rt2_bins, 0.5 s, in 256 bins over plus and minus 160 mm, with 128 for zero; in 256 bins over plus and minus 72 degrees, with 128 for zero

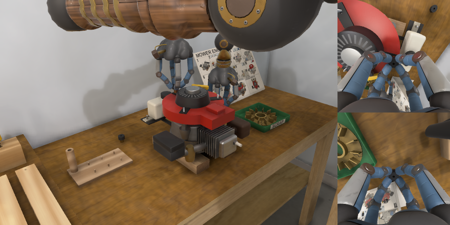R 747 -248 819, 0 0 -100, 87 50 0, 20, tips 0 -20 177, 20 0 177, 0 20 178, -20 -1 177. L 710 11 983, 0 0 -100, 35 94 0, 19, tips 0 19 177, 20 0 177, 1 -19 177, -19 0 177. Base. Camera -173 508 1373, 79 -41 -45, -48 -88 -4

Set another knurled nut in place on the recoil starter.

0 128 128 128 128 128 128 249 128 128 128 128 128 128 129 128 128 127 128 129 128 128 128 128 128 37 249 128 128 128 128 128 128 128 128 128 128 129 129 128 128 128
